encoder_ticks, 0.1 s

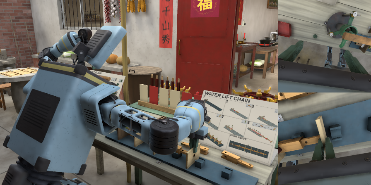R joints 133 104 -100 118 88 -91 14, 332 -540 72, 0 0 -100, 0 -100 0, 7. L joints 161 54 -84 108 -54 116 -116, 389 270 368, 0 0 -100, 0 -100 0, 110. Torso joints 320. Base. Camera -585 -997 648, 73 62 -29, 64 -76 -2
3562,3236,912,3386,3047,1011,2203,7,3876,2659,1094,3282,1432,3363,734,110,320,0,0,2048

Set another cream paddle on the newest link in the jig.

3555,3229,914,3414,3050,1014,2237,0,3876,2659,1094,3282,1432,3363,734,110,320,0,0,2048
